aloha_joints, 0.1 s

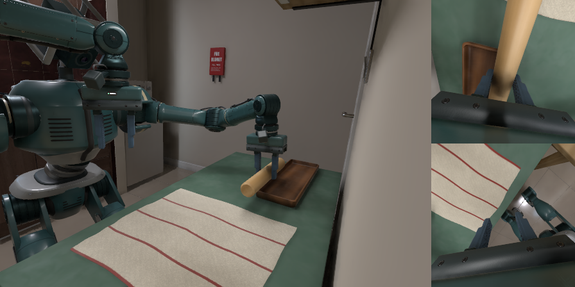R joints 135 20 -109 99 -49 84 -74, 383 -40 194, 0 0 -100, -59 -81 0, 48. L joints 81 44 -62 73 73 -104 -59, 569 333 69, 9 3 -100, -99 -12 -9, 39. Torso joints 243. Base. Camera 862 -298 330, -60 76 -25, 78 63 5
[1.407, 0.769, -1.089, 1.277, 1.276, -1.819, -1.026, 0.36, 2.352, 0.348, -1.901, 1.736, -0.852, 1.459, -1.293, 0.44, 0.243, 0.000, 0.000, 0.000]

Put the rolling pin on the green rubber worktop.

[1.408, 0.702, -1.104, 1.357, 1.301, -1.849, -0.877, 0.00, 2.344, 0.393, -1.966, 1.786, -0.883, 1.405, -1.169, 0.44, 0.243, 0.000, 0.000, 0.000]
